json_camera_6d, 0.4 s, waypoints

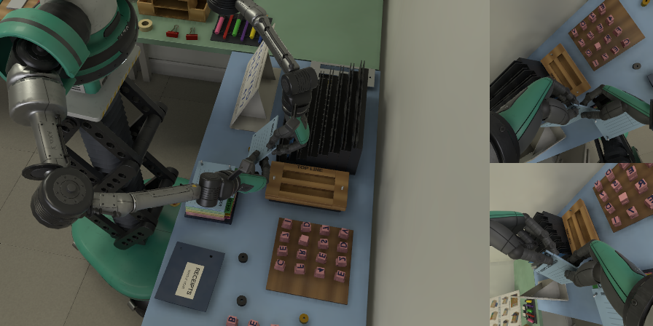R 37 -17 1323, 16 -67 72, 73 57 37, 0, tips 15 40 124, 24 54 126, 7 54 125, -10 40 62, -21 39 56. L 74 -40 1284, -63 39 67, -76 -49 -43, 2, tips 15 -37 125, 24 -53 125, 6 -55 125, -10 -43 56, -22 -42 51. Base. Camera 1184, 0 -61 -79
{"right": {"position": [0.037, -0.017, 1.323], "rotation": [0.661, -0.469, -0.586, 0.732, 0.574, 0.366], "gripper": 0.000, "thumb": [0.015, 0.040, 0.124], "index": [0.024, 0.054, 0.126], "middle": [0.007, 0.054, 0.125], "ring": [-0.010, 0.040, 0.062], "little": [-0.021, 0.039, 0.056]}, "left": {"position": [0.074, -0.040, 1.284], "rotation": [-0.161, 0.779, -0.606, -0.761, -0.489, -0.427], "gripper": 0.002, "thumb": [0.015, -0.037, 0.125], "index": [0.024, -0.053, 0.125], "middle": [0.006, -0.055, 0.125], "ring": [-0.010, -0.043, 0.056], "little": [-0.022, -0.042, 0.051]}, "base": [0.000, 0.000, 0.000]}

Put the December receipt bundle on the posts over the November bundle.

{"right": {"position": [0.037, -0.017, 1.323], "rotation": [0.662, -0.467, -0.587, 0.732, 0.571, 0.372], "gripper": 0.000, "thumb": [0.016, 0.052, 0.120], "index": [0.022, 0.047, 0.124], "middle": [0.006, 0.048, 0.122], "ring": [-0.010, 0.041, 0.058], "little": [-0.021, 0.039, 0.053]}, "left": {"position": [0.074, -0.040, 1.283], "rotation": [-0.161, 0.779, -0.606, -0.760, -0.490, -0.427], "gripper": 0.012, "thumb": [0.015, -0.031, 0.125], "index": [0.024, -0.061, 0.125], "middle": [0.006, -0.061, 0.125], "ring": [-0.010, -0.042, 0.057], "little": [-0.022, -0.041, 0.052]}, "base": [0.000, 0.000, -0.001]}
